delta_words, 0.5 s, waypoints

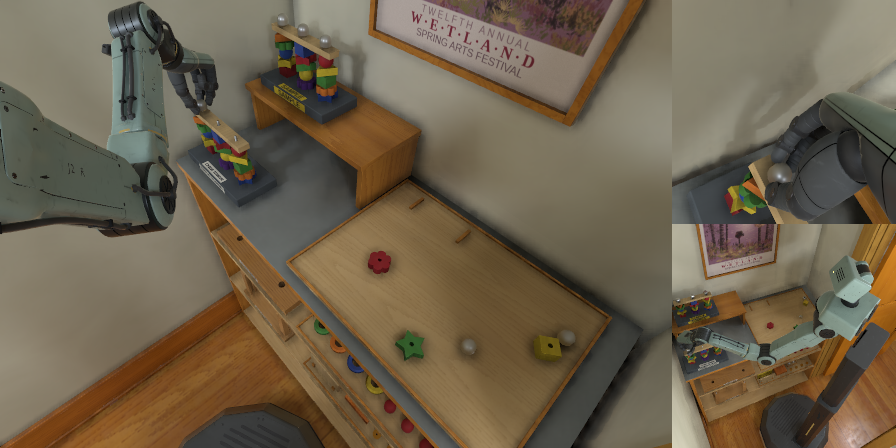R -339 499 816, 1 100 2, 26 -3 96, 22, tips 20 35 149, 31 77 150, 8 77 150, -14 51 68. Base. Camera 678, 0 76 64, 100 0 0

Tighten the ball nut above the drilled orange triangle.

R right 2 ccw 39 open 4t500498500i500502500m500503500r500499506 B500500500
